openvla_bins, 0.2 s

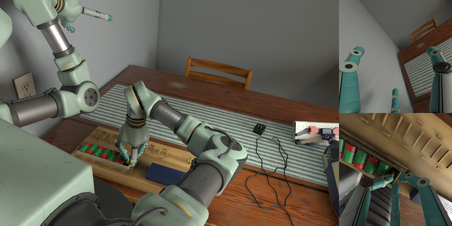R -127 148 842, -18 80 57, 93 32 -16, 16, tips 0 -15 146, 15 9 146, -15 8 147. L -270 -331 830, 24 -22 94, 93 33 -16, 142, tips 0 82 147, 71 -41 147, -71 -41 147. Camera 675, 9 -83 -55

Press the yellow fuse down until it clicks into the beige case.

130 120 122 128 128 128 36 128 128 128 128 128 128 128 128 128 128 128 129 128 128 128 255 128 128 128 128 128 128 128 128 128
